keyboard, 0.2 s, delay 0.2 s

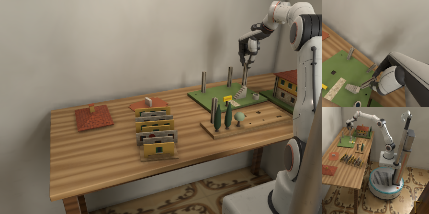R 419 431 1288, 0 100 -1, -41 1 91, 4, tips 21 48 177, 23 82 178, 10 65 89, -14 60 80, -31 60 72. Base. Camera 621, -1 46 89, 100 3 0

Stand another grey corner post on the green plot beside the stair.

> f6 x4
